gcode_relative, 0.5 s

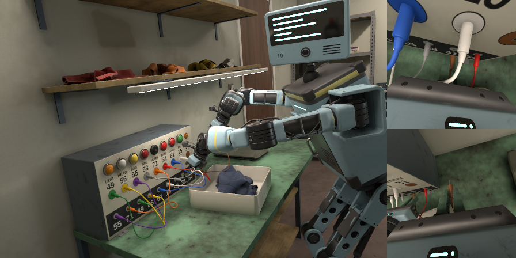R 569 -145 209, 50 -29 -81, -51 -86 -1, 11. L 686 8 82, 49 -29 -82, -52 -86 0, 10. Base. Camera 555 1253 560, 7 -98 -20, -99 -5 -10

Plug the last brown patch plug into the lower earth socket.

T1 G91 G1 X0.0 Y0.0 Z0.0 A0.0 B0.0 C0.0 S0.0
T2 G91 G1 X11.3 Y-6.6 Z-0.2 A0.0 B0.0 C0.0 S0.0
